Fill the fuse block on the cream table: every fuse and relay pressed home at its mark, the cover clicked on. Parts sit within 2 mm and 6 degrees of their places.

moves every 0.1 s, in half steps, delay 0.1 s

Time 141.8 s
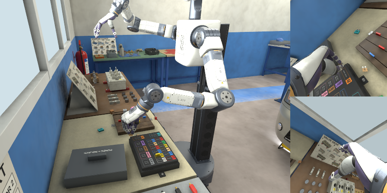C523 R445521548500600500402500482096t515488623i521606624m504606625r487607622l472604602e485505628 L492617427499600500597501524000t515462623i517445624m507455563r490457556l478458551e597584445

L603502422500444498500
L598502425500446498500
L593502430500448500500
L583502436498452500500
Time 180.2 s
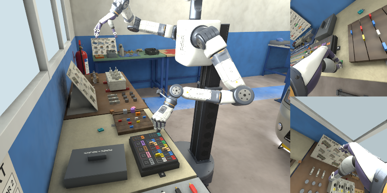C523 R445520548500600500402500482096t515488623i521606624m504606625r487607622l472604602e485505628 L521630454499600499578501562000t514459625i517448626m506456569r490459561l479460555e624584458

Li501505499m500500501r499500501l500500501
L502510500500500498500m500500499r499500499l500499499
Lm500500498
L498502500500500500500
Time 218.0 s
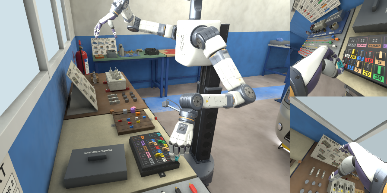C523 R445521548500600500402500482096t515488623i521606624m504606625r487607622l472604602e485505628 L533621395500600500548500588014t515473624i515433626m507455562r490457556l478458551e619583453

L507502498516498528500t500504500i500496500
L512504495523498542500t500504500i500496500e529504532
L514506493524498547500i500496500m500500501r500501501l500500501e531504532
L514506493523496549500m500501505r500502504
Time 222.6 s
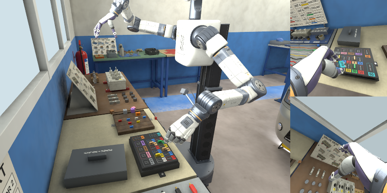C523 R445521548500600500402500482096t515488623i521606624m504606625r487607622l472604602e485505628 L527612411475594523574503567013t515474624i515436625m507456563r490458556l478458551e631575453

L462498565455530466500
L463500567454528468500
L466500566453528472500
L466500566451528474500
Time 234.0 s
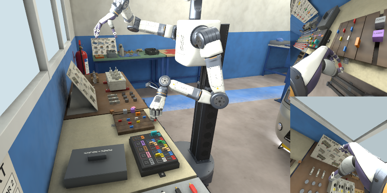C523 R445521548500600500402500482096t515488623i521606624m504606625r487607622l472604602e485505628 L518632487500600499546501589007t515469625i515438626m506457575r490460566l479461560e609601487

Lt500494500i501505500
Lt500496498i501506498m500500499r500500499
Lt500493497i501509496m500500497r500500497l500500498
Ll500500497
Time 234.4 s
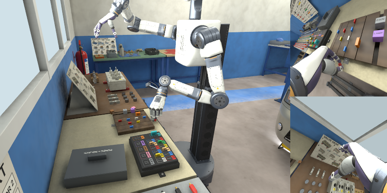C523 R445521548500600500402500482096t515488623i521606624m504606625r487607622l472604602e485505628 L518632487500600499547501589004t515468624i516441625m506456573r490460565l479461559e609601487

Lt501491498i501509498m500500497r500500497
L500502502i501506499m500500497r500500497l500500497
L500500502t501494499i501506499m500500497r500500497
L500500500t501493498i501507498m500500497r500500497l501499498
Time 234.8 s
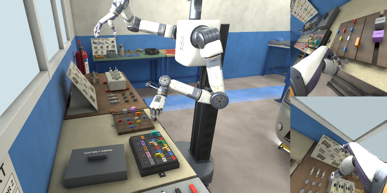C523 R445521548500600500402500482096t515488623i521606624m504606625r487607622l472604602e485505628 L518631487500600500547501589000t515463623i516445625m506456569r490460561l479461555e609601488

L500498500m500500497r500500497l501499498
L500496500
Li501507497m500500497r500499498l500500498
hold
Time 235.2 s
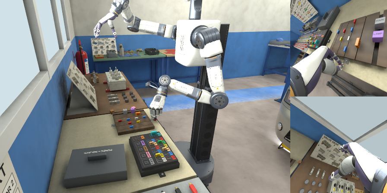C523 R445521548500600500402500482096t515488623i521606624m504606625r487607622l472604602e485505628 L518631487500600500547500589000t515463624i516446625m507456566r490460559l479460553e608601488

Lm500500497r500499498l500499498
hold
hold
L500486500m500499499r499499499l500499499
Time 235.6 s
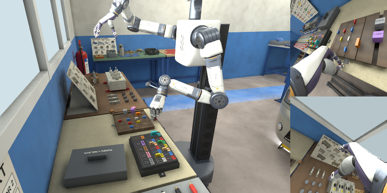C523 R445521548500600500402500482096t515488623i521606624m504606625r487607622l472604602e485505628 L518631487500600500547500589000t515463624i516446624m507456564r490459557l479459551e608601488

L500470498
L501454488
L504448474r500498499
L509456447
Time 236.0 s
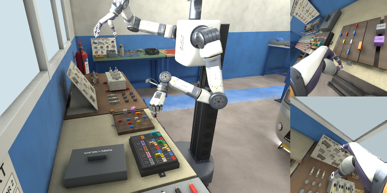C523 R445521548500600500402500482096t515488623i521606624m504606625r487607622l472604602e485505628 L518622484500600500547500589000t515463624i516446624m507455563r490458556l478458551e607602487

L515472419e515486448
L519486396e530476435
L522494384500502500500
L521498380
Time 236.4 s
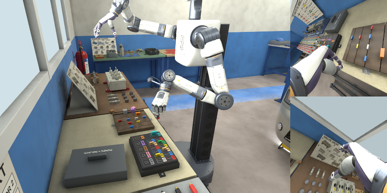C523 R445520548500600500402500482096t515488623i521606624m504606625r487607622l472604602e485505628 L522619465500600500547500588000t515463624i516446624m507455563r490457555l478458550e612597475

L523498378
L523498378
L521498380e531464450
L521500380500500500500e524464450
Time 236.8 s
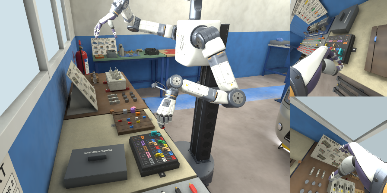C523 R445521548500600500402500482096t515488623i521606624m504606625r487607622l472604602e485505628 L526618440500600500547500588000t515463624i516446624m507455563r490457555l478458550e619590465

L521498380e521464456
L521498388e515470463
L519498396e510472467
L517498405
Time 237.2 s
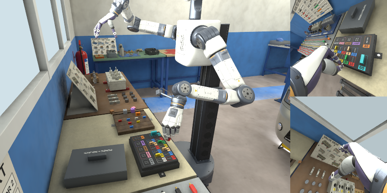C523 R445521548500600500402500482096t515488623i521606624m504606625r487607622l472604602e485505628 L530618416500600501548499588000t515463624i516446624m507455563r490457555l478458550e622584456

L516498415
L516500426
L512502435
L509504447
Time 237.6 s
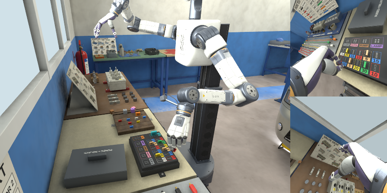C523 R445521548500600500402500482096t515488623i521606624m504606625r487607622l472604602e485505628 L533618400500600500548500588000t515463624i516446624m507455563r490457555l478458550e622580451

L508506459
L504512476
L502516490
L500512500t501496499i501503499m500500502r500501502l500501501
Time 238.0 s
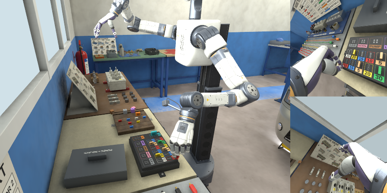C523 R445521548500600500402500482096t515488623i521606624m504606625r487607622l472604602e485505628 L534620394500600500548500588000t515463624i516446624m507455563r490457555l478458550e621580450

Lt500502500i499496500m500500504r500502506l501502505
L500500502500502500500t500507501i499491501m500503508r500501506l501503506
Lt500508501i498490501m500501508r500502508l500501507
Li499494501
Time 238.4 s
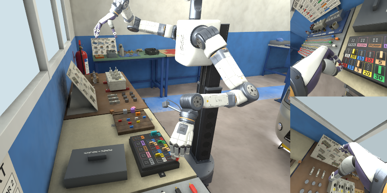C523 R445521548500600500402500482096t515488623i521606624m504606625r487607622l472604602e485505628 L534621394500600500548500587005t515468624i515438625m507457571r490459562l479461557e621580450

Lt500502500m499499503
Ll501500501
L500502498501500502500t500504500i500496500
L505504497510498519500m500500501
L509506496520498538500
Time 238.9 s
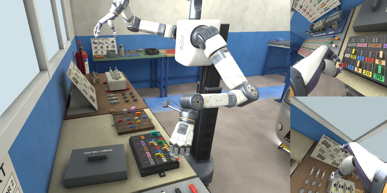C523 R445521548500600500402500482096t515488623i521606624m504606625r487607622l472604602e485505628 L533621394498600501549500587012t515472624i515434626m506456574r490460566l479461559e622580452

L514506495524496547500
L514506495525496549500
L514508495526498547500
L512508495524498547500
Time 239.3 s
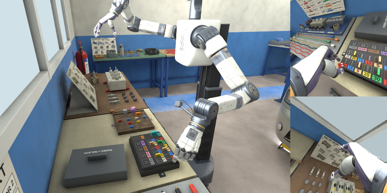C523 R445520548500600500402500482096t515488623i521606624m504606625r487607622l472604602e485505628 L535622394466592518547500588015t515474624i515432626m506456574r490460566l479461559e628582459

L512508495522496546500
L509508496521496542500
L507506498514498528500
L502502499506498516500
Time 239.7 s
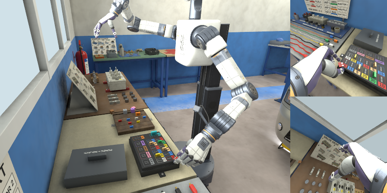C523 R445521548500600500402500482096t515488623i521606624m504606625r487607622l472604602e485505628 L536623394440574530545500589015t515474624i515432626m506456574r490460566l479461559e628585464

hold
hold
hold
hold
hold
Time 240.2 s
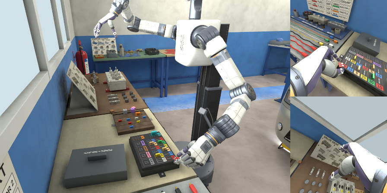C523 R445521548500600500402500482096t515488623i521606624m504606625r487607622l472604602e485505628 L536623393437571531545501590015t515474624i515432626m506456574r490460566l479461559e628585465

L502506499509502514500
L505510497515504530500
L507512496520504538500
L505510495518504535500
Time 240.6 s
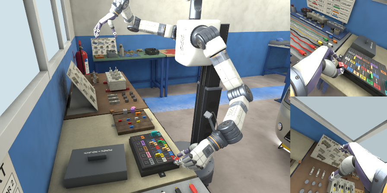C523 R445521548500600500402500482096t515488623i521606624m504606625r487607622l472604602e485505628 L536624393427557538546500589015t515474624i515432626m506456574r490460566l479461559e624589467

L503506497513502524500
Lt500493500i500506500
hold
Lt500494500i500506500
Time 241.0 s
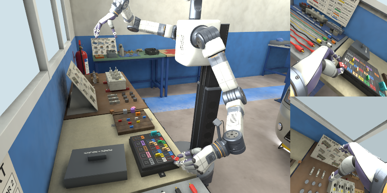C523 R445521548500600500402500482096t515488623i521606624m504606625r487607622l472604602e485505628 L537624393422546542547500588008t515470625i515436626m506456574r490460566l479461559e620591467

Lt500495500i500506500
L500500500t501493498i501509498m500500499
Lt502485495i503516494m500500497r500500497l500500498
Lt502478491i504521490
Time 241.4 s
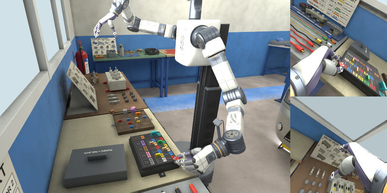C523 R445521548500600500402500482096t515488623i521606624m504606625r487607622l472604602e485505628 L537624393422547542547500588006t515468625i515439626m506456573r490460565l479461559e620591467

Li503520492m500500497r500500497l501500497
Lt502477492i503521492m500500497r500500497
Li504521492m500500497r500500497l501499498
Lm500500497r500500497l500500498
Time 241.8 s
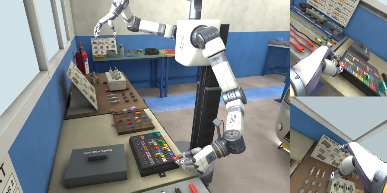C523 R445521548500600500402500482096t515488623i521606624m504606625r487607622l472604602e485505628 L537624393422547542547500588005t515467624i515439625m506456569r490460561l479460556e620591467

hold
L500494500499502498500m500500497r500499497l500500498
L500482500496504493500
L496474499488512481500t505479492m500500497l500499498
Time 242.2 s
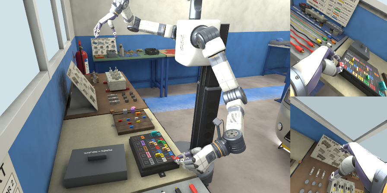C523 R445521548500600500402500482096t515488623i521606624m504606625r487607622l472604602e485505628 L537623393424549542548500588004t513467624i518439626m506456566r490459558l479460553e621590466

L492474500477520466500m500500497r499499498
L487478503470526456500
L485482505466530455500m500499498r500499499l500499499
L482482506461530456500
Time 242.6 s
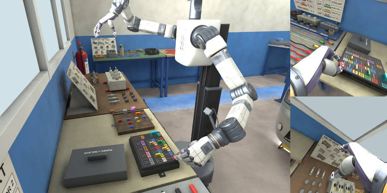C523 R445521548500600500402500482096t515488623i521606624m504606625r487607622l472604602e485505628 L535619393448575541563501578004t515467624i518439626m506456563r490459557l478459552e627580456

L482486508459528457500t505479492r500498499l500499499
L479488509456528459500
L479490509456528463500
L481490510453528466500
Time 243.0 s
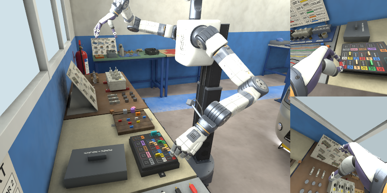C523 R445521548500600500402500482096t515488623i521606624m504606625r487607622l472604602e485505628 L532617394480596521578502563005t516467624i518439626m506455562r490457556l478458551e629571446

L481492512450528467500
L480496514450528469500
L480498514449528471500
L483498512446526475500
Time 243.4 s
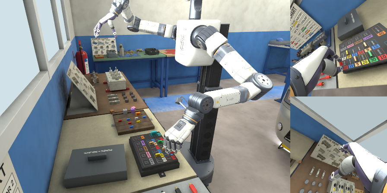C523 R445521548500600500402500482096t515488623i521606624m504606625r487607622l472604602e485505628 L529617396503599486589503545005t516467624i518439626m506455562r490457556l478458551e627566441

L483500512445526479500
L487508511456522485500
L494514507473514492500
L500514502486506497500
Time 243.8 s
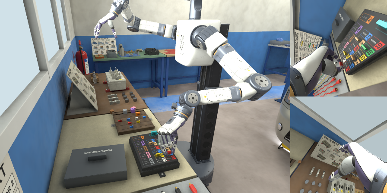C523 R445521548500600500402500482096t515488623i521606624m504606625r487607622l472604602e485505628 L527617397509589456595505530005t516467624i518439626m506455562r490457556l478458551e626567442

L500510500
hold
L500502500
hold
hold
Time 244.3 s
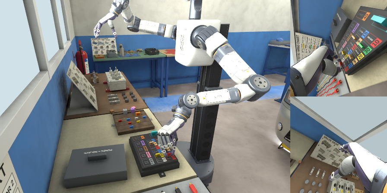C523 R445521548500600500402500482096t515488623i521606624m504606625r487607622l472604602e485505628 L527619397509588454596505529005t516467624i518439626m506455562r490457556l478458551e626568443

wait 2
L502506499498498501500
L505510497495496503500
L504510499
L500506498t504479492
L500506500
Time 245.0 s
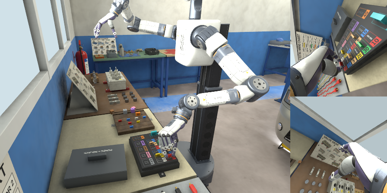C523 R445521548500600500402500482096t515488623i521606624m504606625r487607622l472604602e485505628 L528620396509587452595507530005t516467624i518439626m506455562r490457556l478458551e626571445

hold
hold
hold
L502504500500500502500t505468486i504532484m500500501r500500501
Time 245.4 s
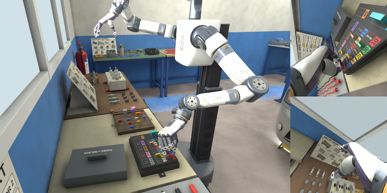C523 R445521548500600500402500482096t515488623i521606624m504606625r487607622l472604602e485505628 L528620396509587452595507530005t517467624i518439626m506455562r490457556l478458551e626571445

L504506501t507459478i507540476
L500508500502500499500t507459477i507541475
L499508498504500493500t507459477i509540476r500500499
L499508498502500492500
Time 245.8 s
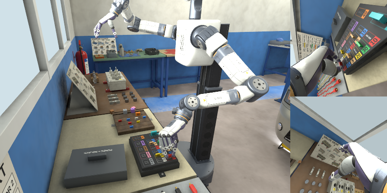C523 R445520548500600500402500482096t515488623i521606624m504606625r487607622l472604602e485505628 L528621396509587452595507530004t516466624i515439625m506455563r490457557l478458551e626570444

L500510498500500498500e498496493
L506512501497500514500
L514512503494500525500
L514510503495498521500
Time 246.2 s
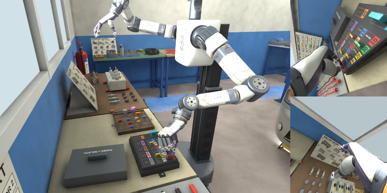C523 R445521548500600500402500482096t515488623i521606624m504606625r487607622l472604602e485505628 L528621396505587451595511530004t515465624i515438626m506455563r490457556l478458551e629572448

L508510500499498506500t508461479i510543475m500500499
L497510497505500487500t507463480i510544474
L489512493509500471500
L491512494508498475500
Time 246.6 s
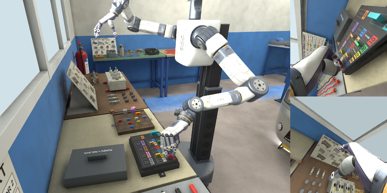C523 R445520549500600500402500482096t515488623i521606624m504606625r487607622l472604602e485505628 L528621397504587451595512530003t515464623i515437626m506455562r490457556l478458551e627571445

L497512497504498491500
L508512502497500512500
L516514504493500527500
L514514501495500521500
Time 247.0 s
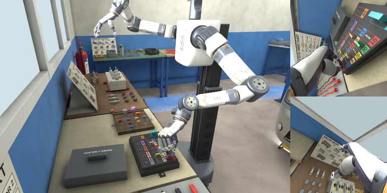C523 R445521548500600500402500482096t515488623i521606624m504606625r487607622l472604602e485505628 L528621397505587451595511530003t515464623i515437625m506455562r490457556l478458551e629573449

L508512500499500506500
L497512497505500487500
L491512496508498473500
L493512494508498477500
